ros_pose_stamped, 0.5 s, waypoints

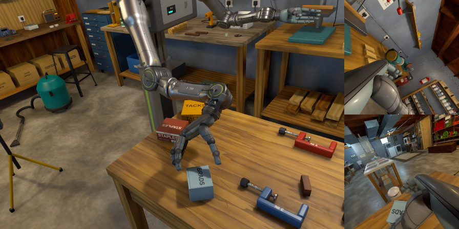R 705 -642 106, 54 -56 -62, -72 -69 0, 105, tips 18 -6 148, 25 117 149, 5 117 149, -15 118 144, -33 118 125. L 662 509 286, 89 -46 2, -46 -88 8, 114, tips 18 13 147, 25 -124 148, 5 -124 149, -15 -125 145, -33 -123 122. Camera 1063 -1076 655, -60 59 -54, 75 65 -13
right_pose: {position: {x: 0.7052, y: -0.6421, z: 0.1058}, orientation: {x: 0.827, y: -0.354, z: 0.401, w: 0.169}}
right_gripper: {position: 0.1051}
right_thumb: {thumb_x: 0.0179, thumb_y: -0.0056, thumb_z: 0.1479}
right_index: {index_x: 0.0252, index_y: 0.1172, index_z: 0.1493}
right_middle: {middle_x: 0.0047, middle_y: 0.1174, middle_z: 0.1491}
right_ring: {ring_x: -0.0149, ring_y: 0.1182, ring_z: 0.1444}
right_little: {little_x: -0.0333, little_y: 0.1180, little_z: 0.1251}
left_pose: {position: {x: 0.6623, y: 0.5093, z: 0.2855}, orientation: {x: 0.686, y: -0.141, z: 0.686, w: 0.197}}
left_gripper: {position: 0.1142}
left_thumb: {thumb_x: 0.0179, thumb_y: 0.0126, thumb_z: 0.1470}
left_index: {index_x: 0.0251, index_y: -0.1241, index_z: 0.1484}
left_middle: {middle_x: 0.0047, middle_y: -0.1245, middle_z: 0.1491}
left_ring: {ring_x: -0.0149, ring_y: -0.1252, ring_z: 0.1447}
left_little: {little_x: -0.0334, little_y: -0.1230, little_z: 0.1224}

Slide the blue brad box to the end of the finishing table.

right_pose: {position: {x: 0.7151, y: -0.6489, z: 0.0684}, orientation: {x: 0.827, y: -0.355, z: 0.401, w: 0.170}}
right_gripper: {position: 0.1044}
right_thumb: {thumb_x: 0.0179, thumb_y: -0.0046, thumb_z: 0.1479}
right_index: {index_x: 0.0253, index_y: 0.1171, index_z: 0.1493}
right_middle: {middle_x: 0.0047, middle_y: 0.1164, middle_z: 0.1490}
right_ring: {ring_x: -0.0149, ring_y: 0.1166, ring_z: 0.1444}
right_little: {little_x: -0.0334, little_y: 0.1174, little_z: 0.1257}
left_pose: {position: {x: 0.6628, y: 0.5094, z: 0.2852}, orientation: {x: 0.686, y: -0.141, z: 0.686, w: 0.197}}
